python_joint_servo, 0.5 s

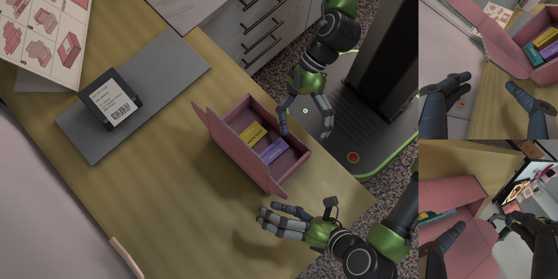R joints -42 -16 103 -39 -52 -30, 456 52 1002, 61 65 -45, -46 75 47, 79, tips 0 -49 145, 12 48 147, -12 47 147. L joints 14 26 51 43 -94 -66, 641 141 1023, 39 -90 -21, -55 -5 -83, 59, tips 0 39 146, 12 -37 147, -12 -38 147. Torso joints 816. Base. Camera 773 222 1996, -13 -29 -95, -76 65 -9
right.servo_j([-0.725, -0.277, 1.805, -0.679, -0.916, -0.515])
right.gripper.move(0.079)
right.move_thumb(0.000, -0.049, 0.145)
right.move_index(0.012, 0.048, 0.147)
right.move_middle(-0.012, 0.047, 0.147)
left.servo_j([0.239, 0.459, 0.896, 0.758, -1.639, -1.148])
left.gripper.move(0.059)
left.move_thumb(0.000, 0.039, 0.146)
left.move_index(0.012, -0.037, 0.147)
left.move_middle(-0.012, -0.038, 0.147)
torso.move(0.816)
base.move(0.000, 0.000, 0.000)

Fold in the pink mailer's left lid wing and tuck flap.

right.servo_j([-0.683, -0.341, 1.682, -0.880, -0.494, -0.206])
right.gripper.move(0.080)
right.move_middle(-0.012, 0.048, 0.147)
left.servo_j([0.217, 0.453, 0.906, 0.764, -1.626, -1.129])
left.move_index(0.012, -0.038, 0.146)
